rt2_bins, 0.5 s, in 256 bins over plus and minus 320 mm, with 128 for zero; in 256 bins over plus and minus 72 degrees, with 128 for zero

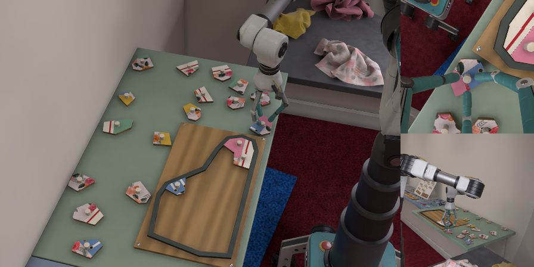R 353 -203 44, 0 0 -100, 100 -5 0, 28, tips 0 -21 199, 18 10 200, -18 10 200. Base. Camera 378 1156 1420, 9 -67 -73, -99 -13 1

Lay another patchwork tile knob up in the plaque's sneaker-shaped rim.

0 128 128 120 128 128 128 226 128 129 128 127 127 128 129 127 128 128 128 128
